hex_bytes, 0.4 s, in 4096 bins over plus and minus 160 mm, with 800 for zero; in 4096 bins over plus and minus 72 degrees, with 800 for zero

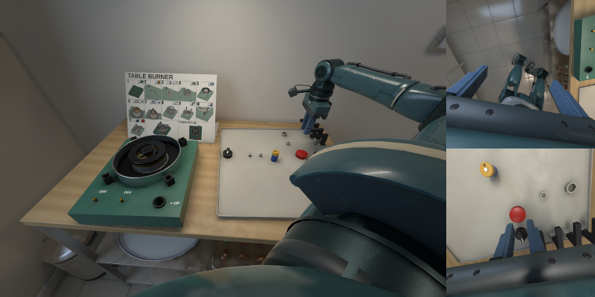R 315 351 537, -2 100 1, 7 0 100, 22. L -373 124 -38, 0 100 0, 49 0 87, 110. Base. Head -41 40. Camera 1334, 0 64 77, 100 0 0

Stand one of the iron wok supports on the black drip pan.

43498986C7FE8077BECCD800800800800800800000800800800800800
